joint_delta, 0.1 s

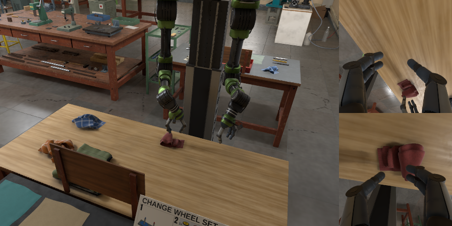R joints -22 -10 100 40 -86 95, 355 -32 895, 0 0 -100, 28 -96 0, 45, tips 0 -32 145, 12 31 147, -12 31 147. L joints 18 -14 117 29 -76 132, 416 275 973, 0 0 -100, 87 -50 0, 52, tips 0 35 145, 12 -34 146, -12 -35 146. Torso joints 788. Base. Camera 1589 392 1832, -79 -30 -53, -37 93 3

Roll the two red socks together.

R509501498506495492506t500495500i500506500m500505500 L500500500500500500499t500500500i500500500m500500500 B500500500
